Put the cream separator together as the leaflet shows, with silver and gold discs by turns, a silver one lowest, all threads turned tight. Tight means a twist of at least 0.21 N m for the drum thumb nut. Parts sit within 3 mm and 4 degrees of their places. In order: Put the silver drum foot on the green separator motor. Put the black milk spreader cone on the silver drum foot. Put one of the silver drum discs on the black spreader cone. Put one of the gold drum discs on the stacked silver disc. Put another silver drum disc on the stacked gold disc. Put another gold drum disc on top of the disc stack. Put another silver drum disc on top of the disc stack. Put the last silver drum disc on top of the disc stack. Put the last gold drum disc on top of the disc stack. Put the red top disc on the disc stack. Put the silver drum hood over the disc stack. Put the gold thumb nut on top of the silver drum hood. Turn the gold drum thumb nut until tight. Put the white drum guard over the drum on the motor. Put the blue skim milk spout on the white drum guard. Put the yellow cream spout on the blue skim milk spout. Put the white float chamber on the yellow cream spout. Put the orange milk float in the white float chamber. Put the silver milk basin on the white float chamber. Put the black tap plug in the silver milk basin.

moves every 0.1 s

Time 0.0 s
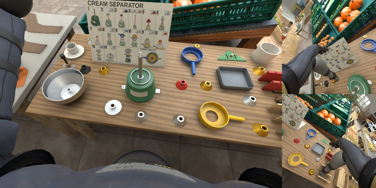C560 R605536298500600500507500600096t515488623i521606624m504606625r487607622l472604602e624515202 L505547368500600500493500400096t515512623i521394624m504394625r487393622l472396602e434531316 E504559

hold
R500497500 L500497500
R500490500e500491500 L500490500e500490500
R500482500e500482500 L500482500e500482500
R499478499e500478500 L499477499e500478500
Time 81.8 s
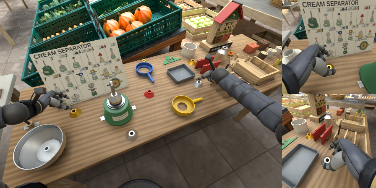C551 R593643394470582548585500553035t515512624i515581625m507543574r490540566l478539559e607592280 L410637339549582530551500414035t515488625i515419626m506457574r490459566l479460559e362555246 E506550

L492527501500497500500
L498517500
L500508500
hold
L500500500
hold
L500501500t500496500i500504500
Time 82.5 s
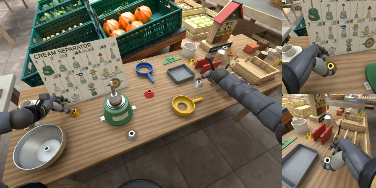C551 R593643394470582548585500553035t515512624i515581625m507543574r490540566l478539560e607592280 L408643340549582531552500415035t515488625i515419626m506457574r490459566l479460559e362559248 E506550

L500504500t500495500
L500510501499500500500i500505500
L500518501t500496500i500506500
L500523500t500496500i500507500
L500520500t500496500i500507500
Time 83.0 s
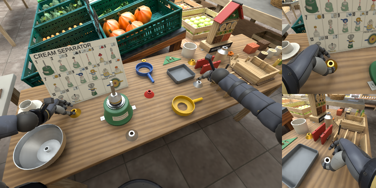C551 R593643394470582548585500553035t515512624i515581625m507543574r490540566l478539559e607592280 L408651340549582530552500415023t515481625i515428626m506457574r490459566l479460559e363564250 E506550

R500500500 L500513500t500495500i500507500
L500506500t500495500i500507500
Lt500495500i500507500
Lt499495500i500508500
Lt499497499
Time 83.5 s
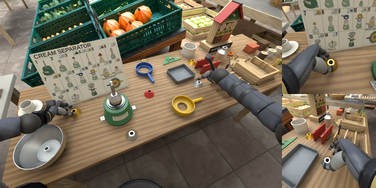C551 R593643394470582548585500553035t515512624i515581625m507543574r490540566l478539560e607592280 L408654340549582530552500415014t515476625i515437627m506457574r490459566l479460559e363567251 E506550

Lt500495499i501506498
Lt501490497i501509496m500500497r500500498l500500498
Lt502487497i502510496r500500497
Lt501490498i501508497m500500497l501500497
Lt501495499i501505498m500500497r500500497
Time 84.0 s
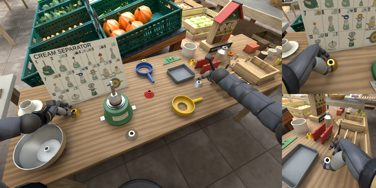C551 R593643394470582548585500553035t515512624i515581625m507543574r490540566l478539560e607592280 L408654340549582530552500415012t515475624i515438626m507457571r490460563l479460557e363567251 E506550

Lm500500497r500500497l501500498
Li501506499m500500497l500500498
Lr500499498l500499498
hold
hold
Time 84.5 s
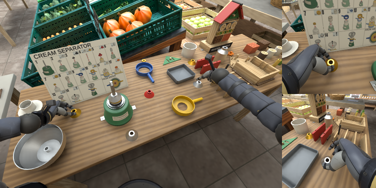C551 R593643394470582548585500553035t515512624i515581625m507543574r490540566l478539559e607592280 L408654340549582530552500415013t515475624i516438626m507457567r490459560l479459554e363567251 E506550

L500494500
L501486500
L506473501
L512462501
L519456502500503500500
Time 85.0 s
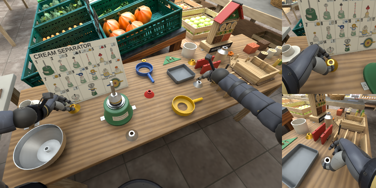C551 R593643394470582548585500553035t515512624i515581625m507543574r490540566l478539559e607592280 L412641340549582530552500415013t515475624i516438626m507457567r490459560l479459554e363561249 E506550

L524455503500507500500t501494499m500499499
L528456504500509500500t502492499i501507498r500499499
L530458504500510500500t501491498i501509497m500499498r500499498l500500499
L531460503500512500500t501490498i501510497m500500498l500499498
L532460503500513500500t501489498i501511497m500500497r500499498
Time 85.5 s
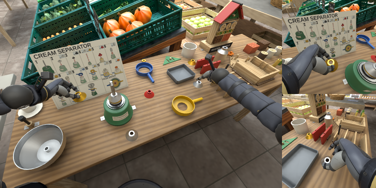C551 R593643394470582548585500553035t515512624i515581625m507543574r490540566l478539559e607592280 L427618342553582520536500407013t516475624i515438626m507456565r490458558l478459552e362557248 E506550

L534459503500513500500t501488497i502512496
L535459503500513500500r499499498l500500499
L537460502500514499500m500499499e503511519
L537461502500514499500
L538462501500513500500
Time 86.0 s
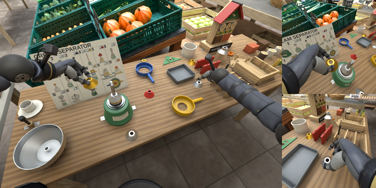C551 R593644394470582548585500553035t515512624i515581625m507543574r490540566l478539560e607592280 L447596343557582507512500401013t516475624i516439626m507455563r489457556l478458551e364562257 E506550

L539464499500512500500
L541467498500511500500
L540474497500510500500
L532491496500507499500t500490498i501510497
L520508497500503499500t500491498i501508497
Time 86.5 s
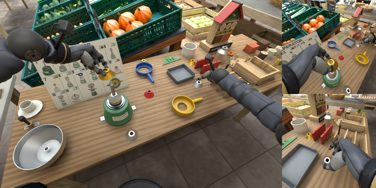C551 R593644394470582548585500553035t515512624i515581625m507543574r490540566l478539560e607592280 L466585341557582497495500400013t515475624i515438626m507455563r489457556l478458551e372570274 E506550

L509515498t500495499i500505499m500501501r500500501
L503514499i501505499m500501502r500501502l501500501
L501509499m500501503l501501502
Lr500501502
hold
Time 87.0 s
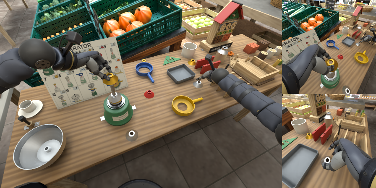C551 R593644394470582548585500553035t515512624i515581625m507543574r490540566l478539560e607592280 L468590341557582497495500400013t515475624i516437626m507456565r490458558l478459553e373572275 E506550

L499500500
R500500500t500504500i500496500
R500504500t500505500i500495500 L500503500501500501500
R500510500t500505500i500495500 L501507500
R500518500t500504500i500495500 L501514500501501501500
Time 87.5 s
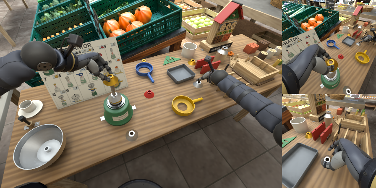C551 R593647394470582548585500553028t515517624i515576625m507543574r490540566l478539559e606593280 L468592341556583498494501400013t515475624i516437626m507456566r490458559l478460553e373572275 E506550

R500523500501500500500t500504500i500496500 L500521500
R500520500i500496500 L500527500501500500500
R500513500t500504500i500496500e496502502 L500530500
R500506500i500496500 L500531500
Rt500504500i500496500 L500531500
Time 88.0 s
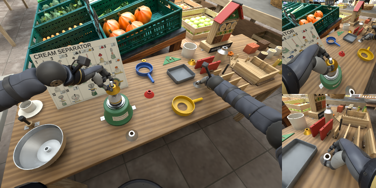C551 R593654394470582549585500553019t515522624i515570625m507543574r490540566l478539560e603595281 L468607341556583498494502400013t515475624i516437626m507456566r490458559l478460553e372577272 E506550

Rt500504500i500496500 L500529500e500505497
Rt500504500i500496500 L500525499
Rt500504500i500496500 L500516500
Rt500504500i500496500 L500510500
Rt500501500i500498500 L500504500
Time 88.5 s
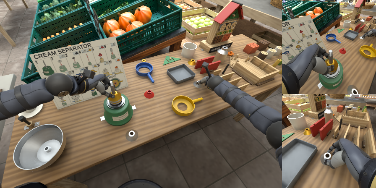C551 R593654394470582549585500553013t516526624i515565626m507543574r490540566l478539560e603595281 L468617341556583498494502400013t515475624i516437626m507456566r490458559l478460553e373579271 E506550

Rt500503499i500496499
Rt500508498i501492498m500500497r500500497l501500498
Rt500510497i501491497
Rt500510498i501490498m500500497r500500497l501500497 L500500500
Rm500500497r500500497
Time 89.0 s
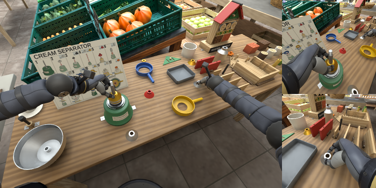C551 R593654394470582549585500553011t515527624i515564625m507544571r490540563l479540557e603595281 L468617341556583498494502400013t515475624i516437626m507456566r490458559l478460553e373579271 E506550

Rt501510498m500500497r500500497l500500498
Ri501490497m500500497r500500497l500500498
R500499500 Lt501496500i500505499m500500501l500500501
R499495500m500500497r500501497l500501498 L500499500t500499500i500502500l500500501
R498488499 L499498500t500501500i500499500m500500499l500500499
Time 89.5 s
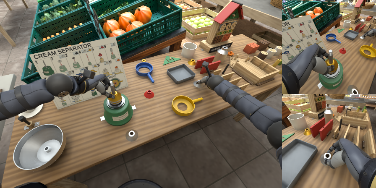C551 R593653394470582549585500553011t515527624i515564625m507544566r490541559l479540554e604595281 L468617341556583498494502400014t515475625i515437626m507456566r490458559l478460554e373579271 E506550

R492477496m500500497r500501498l500501498 L496494500t500502500i500498500m500500499l500500499
R485469492 L492489500500499500500t500503500i500496500
R476464488500498500500m500501498r499501498l500501498 L484483502500493500500t500504500i500495500
R468464484500495501500t501511497i502490497 L477480506500487500500t500511500i500486500m500500502r500500502l501501502
R464466482500494501500m500501499e511489496 L473484513500483499500t500512500i500485499r500500503l501501504
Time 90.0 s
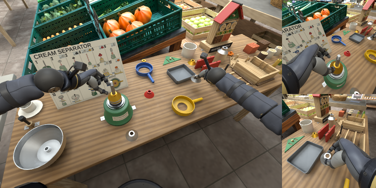C551 R581636388467582548582500557011t515528624i515564625m507545563r490542556l478542551e609592278 L460610343556583506507502400028t515484625i515426626m507456566r490459560l478460554e370575268 E506550

R462469482500494500500r500501499e508489499 L474491518499482499500t500507500m499500506r500500504
R460471482499493500500 L475498522499481500500m499500506l500500503
R459474481499493500500 L478500524500481500500m500500506r500500502
R459473481500493500500 L481500525500482500500m500500503r500500502l500500502
R458475480500492500500 L483500525500484500500
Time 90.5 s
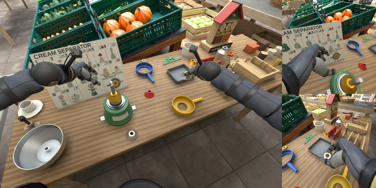C551 R559620377462582543575500566011t516528624i516564625m507545563r490543556l478542551e611588278 L448608356552582523540501408036t515488625i515418625m506456574r490459564l478461558e371576269 E506550

R457476481500492500500e495494508 L487499521500488500500l501500501
R457477481500492500500e493493511 L492499514500493500500r500501501l501500501
R456477481499492501500t500509498i501491497e491494512 L497499507500497500500
R456478481499492501500t500505499i500494498e487496514 Lr500501501
R456478481500492500500t500504500i500496499m500500501r500500502l501500501e485496515
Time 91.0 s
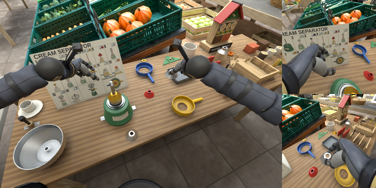C551 R535608367456582537565500576012t515527624i515564625m507545563r490543556l478542551e607585284 L445608362550582528548501412036t515488625i515418625m506456574r490460566l479461560e373578272 E506550

R456480481500492500500t500504499m500499502l501499502e482496516
R455480481500492500500t500505499m500499503r500499503e480496517
R454481481500493500500l500499502e477495518
R454482481500493500500e475496518
R454483482500493500500e472495518
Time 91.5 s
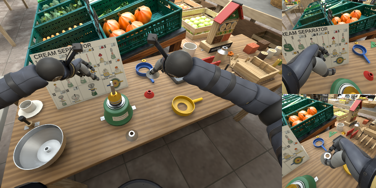C551 R511598356451582531554500584012t515527624i515565625m507544566r490541559l478540554e595583293 L445608362550582528548501412036t515488625i515418625m506456574r490460566l479461560e373578272 E506550

R454484482500492500500e469493518
R453484481500493500500e468492517
R453485481499494500500e465493516
R453486481499494501500e463494514
R452488482500494501500e462494512
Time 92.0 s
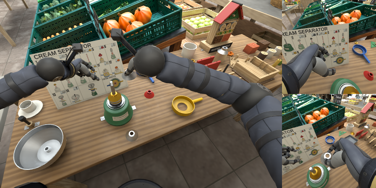C551 R485590346448582524543501590012t515527624i515565625m507544566r490542559l478540554e577579302 L445608362550582528548501412036t515488625i515418625m506456574r490460566l479461560e373578272 E506550

R453491483500495500500e461494510
R461496485500497500500e465495507
R471501488
R485504494
R496505498
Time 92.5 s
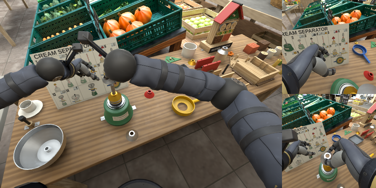C551 R470590340447582522540500592012t515527624i515565625m507544566r490542559l478540554e561578305 L445608362550582528548501412036t515488625i515418625m506456574r490460566l479461560e373578272 E506550

hold
R501501500
R500500500
hold
hold
hold
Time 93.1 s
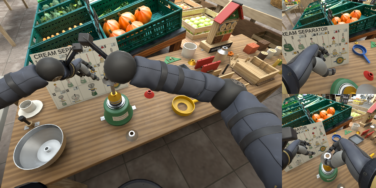C551 R469590340447582522540501592012t515527624i515565625m507544566r490542559l478540554e561578305 L445608362550582528548501412036t515488625i515418625m506456574r490460566l479461560e373578272 E506550

R500504500501500499500
R500510500502500499500
R500519500
R501527500
R501533500e506514495
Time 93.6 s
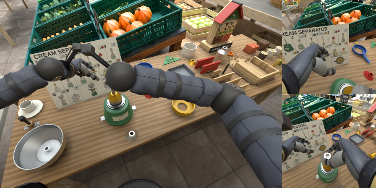C551 R469598340448582524540499592012t515527624i515565625m507544566r490542559l478540554e562583304 L445608362550582528548501412036t515488625i515418625m506456574r490460566l479461560e373578272 E506550

R500536500
R500534500
R500531499
R500522500
R501514500
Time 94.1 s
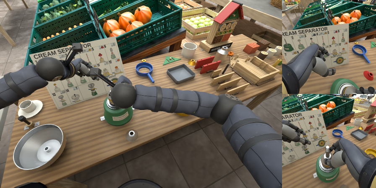C551 R469614340448582524540499592012t515527624i515565625m507544566r490542559l478540554e564591300 L445608362550582528548501412036t515488625i515418625m506456574r490460566l479461560e373578272 E506550

R500506500
hold
Ri501494499
Rt499506498i501493498
Rt500505499i501494499l500500499
R501500500t500502500i500498500l500500499
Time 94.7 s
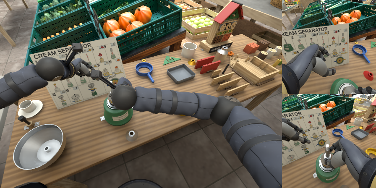C551 R469616340447582524540499592012t515527624i515564625m507544566r490541559l478540553e564591300 L445608362550582528548501412036t515488625i515418625m506456574r490460566l479461560e373578272 E506550

R501499499t500499500i500501500l500500501
R504495498t500498500i500503500l500500501
R507489497t500496500i500504500e507491503
R515478496t500495500i500504500
R524469496t500489500i500512500m500500504r500500502l500500502
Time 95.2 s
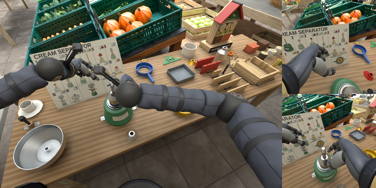C551 R474609338448582524540499592019t515522624i515570626m507544566r490542559l478540554e567589301 L445608362550582528548501412036t515488625i515418625m506456574r490460566l479461560e373578272 E506550

R532465497t500489500i500513500m499500506
R538465498m499500506l500500503
R544470498r500500502e540485494
R549477497m500500502l501500502e546486489
R551485494r500500502e549491482
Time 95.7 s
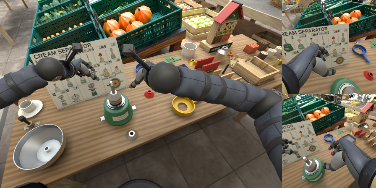C551 R497593337447582524540498592035t515512624i515582626m506544573r490541562l478540558e586581298 L445608362550582528548501412036t515488625i515418625m506456574r490460566l479461560e373578272 E506550

R552492491m500500501r500500502e548494476
R550499489499502498500r500500502l500499501
R545504487498506497500
R536506488497510495500r500499501
R529507489496514493500r500499501l501500501
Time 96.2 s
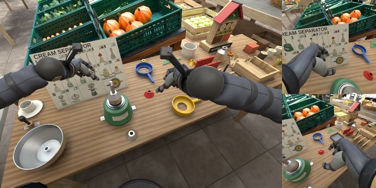C551 R521594331455585527549499587035t515512624i515582626m506544574r490541565l478539559e606580287 L445608362550582528548501412036t515488625i515418625m506456574r490460566l479461560e372578272 E506550

R524508490495516492500e496492505
R522508491494516492500r500500501e496489507
R521508491493516492500r500500501e497485508
R520509491493516492500e496480509
R519509491493516493500e499467509
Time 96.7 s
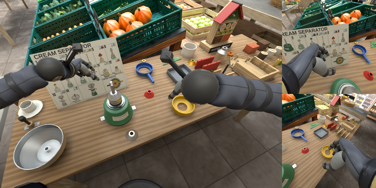C551 R534600326475593527572499569035t515512624i515582626m506544574r490540566l479539560e605573290 L445608362550582528548501412036t515488625i515418625m506456574r490460566l479461560e373578272 E506550

R518508491492516493500e500457509
R519508492492516494500e499457506
R518508492492516495500e496464504 Le499498500
R518509492491516495500e494472504
R518509492491515495500e495479502 Le500502500
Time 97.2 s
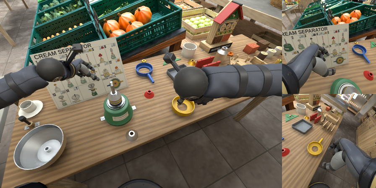C551 R544605321492598518590499544035t515512624i515582626m506544574r490540566l479539560e604555293 L445609362550582528548501412036t515488625i515418625m506456574r490460566l479461560e373578272 E506550

R517508493491515496500e496482501
R517509493491516497500e498488500
R517508493491516497500e498491500
R517510492490516498500e500494499
R517510492490515499500e503495497
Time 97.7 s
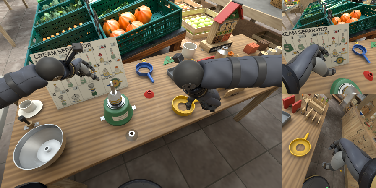C551 R554609316500600502599500516035t515512624i515582626m506544574r490540566l479539560e604547293 L445608362550582528548501412036t515488625i515418625m506456574r490460566l479461560e373578272 E506550

R517510493490515499500e503493497
R518510493490516499500e502492497
R517511492491516500500e504494496
R518511492491516501500e504493495
R518511492490515501500e506492494
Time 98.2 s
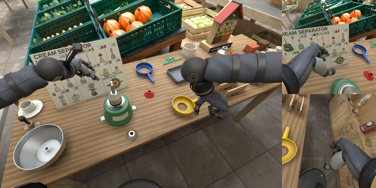C551 R563615312498599484599500487035t515512624i515582626m506544574r490540566l479539560e606543290 L445608362550582528548501412036t515488625i515418625m506456574r490460566l479461560e373578272 E506550

R519511492490515502500e506495494
R518511492491516502500e508497493
R519511492491516503500e507496493
R520512492491515503500e509499492
R520513491492515504500e511505491
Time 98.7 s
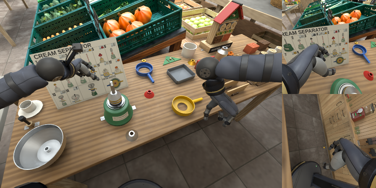C551 R573621307486594469591500459035t515512624i515582626m506544574r490540566l479539560e610542286 L445608362550582528548501412036t515488625i515418625m506456574r490460566l479461560e373578272 E506550

R520514490492516504500
R521514490492516505500
R522514489492516505500
R522516488492515506500
R523517488493515506500
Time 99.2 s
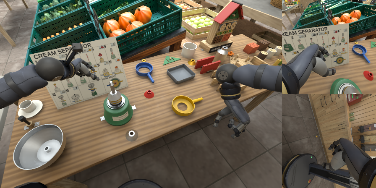C551 R584629301467587463575500434035t515512624i515582626m506544574r490540566l479539560e618548279 L445608362550582528548501412036t515488625i515418625m506456574r490460566l479461560e373578272 E506550

R526520486494514506500
R527523485495512505500
R525524486
R521523488
R512518493500500500500
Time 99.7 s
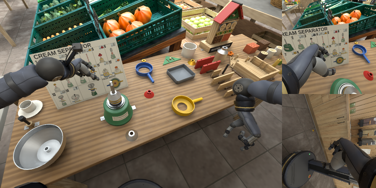C551 R596641294457582463565500424035t515512624i515582626m506544574r490540566l479539560e625556271 L445608362550582528548501412036t515488625i515418625m506456574r490460566l479461560e372578272 E506550

R504512497
R500506500
hold
hold
hold
L505498500
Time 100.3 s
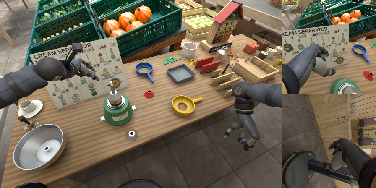C551 R597643294457582463565500424035t515512624i515582626m506544574r490540566l479539560e625557271 L445608362550582528548501412036t515488625i515418625m506456574r490460566l479461560e373578272 E506550

L512495499500501500500
L523490498500503500500
L533486497500505500500
L541482496500507500500
L545481494500508500500
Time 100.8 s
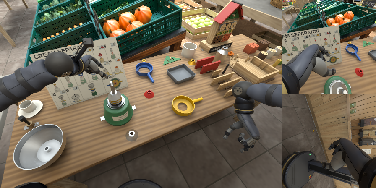C551 R597643294457582463565500424035t515512624i515582626m506544574r490540566l479539560e625557271 L459602360552582524542501409036t515488625i515418625m506456574r490460566l479461560e379581281 E506550

L547481492500509500500e524503529
L547482491500509500500e525500529
L546482489500509500500
L546483486499508500500
L542485485499507500500
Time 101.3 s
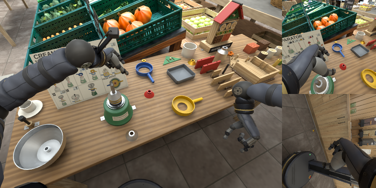C551 R597643294457582463565500424035t515512624i515582626m506544574r490540566l479539560e625557271 L484592354555582515527500404036t515488625i515418625m506456574r490460566l479461560e393582296 E506550

L536487486500506500500
L525491489500504500500
L515495493500502499500
L506498497
L501499499
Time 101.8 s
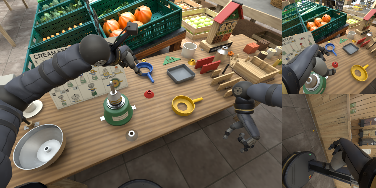C551 R596643294457582463565500424035t515512624i515582626m506544574r490540566l479539560e625557271 L496588350556582512521500402036t515488625i515418625m506456574r490460566l479461560e402582303 E506550

hold
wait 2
R499501499
R496503499501498502500
R493506498501496504500e500507499 Le500499500
R490509497501493505500e500511499
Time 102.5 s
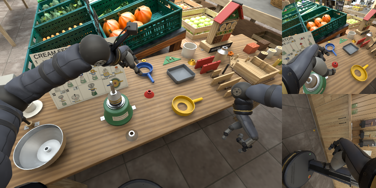C551 R595645293456581463567503426035t515512624i515582626m506544574r490540566l479539560e625558271 L496588349556582512521500402036t515488625i515418625m506456574r490460566l479461560e402582303 E506550

R487512496502491507500e500514499
R483514496503489510500e500517498
R479516495503487512500e500519497
R477517493504486513500e499521497
R475518492505484514500e500523494
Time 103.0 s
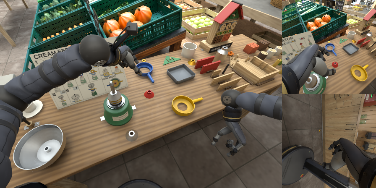C551 R585652290450574456580520443035t515512624i515582626m506544574r490540566l479539560e625568270 L496588349556582512521500402036t515488625i515418625m506456574r490460566l479461560e402582303 E506550

R473518491506483516500e500524492
R471518491506483517500e499528490
R471517491507483517500e499529487
R471516491509482518500e499528485
R472514491510482518500e500527482
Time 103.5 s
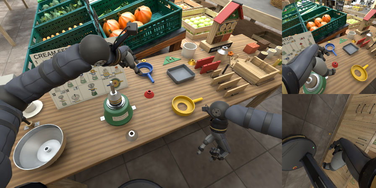C551 R569661285444564447582551475035t515512624i515582626m506544574r490540566l479539560e624582264 L496588349556582512521500402036t515488625i515418625m506456574r490460566l479461560e402582303 E506550

R473511491511483517500e500526479
R475509492512484516500e500525477
R478507494513484516500e499523475
R482506495514485514500e499522473
R486504496514486512500e500519472
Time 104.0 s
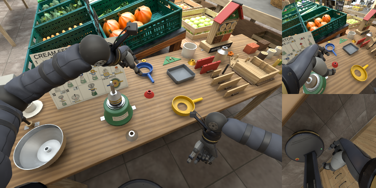C551 R557666281444559443565575513035t515512624i515582626m506544574r490540566l479539560e624596252 L496588350556582512521500402036t515488625i515418625m506456574r490460566l479461560e402582303 E506550

R490502497514487510500e500517471
R494500498514488508500e500514471
R497499498514489507500e500511471
R500499499514490505500e500508472
R503498500513491503500e499506474
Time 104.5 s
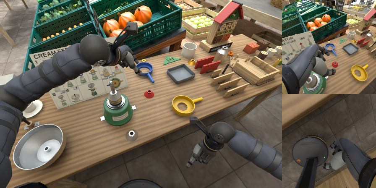C551 R554666281447566447548575546035t515512624i515582626m506544574r490540566l479539560e624602237 L496588350556582512521500402036t515488625i515418625m506456574r490460566l479461560e402582303 E506550

R504497500512491501500e499505477
R506497500511492500500e499504479
R507498500509494500500e500502481
R506498500508495499500e500501484
R506498500506496499500e499501487
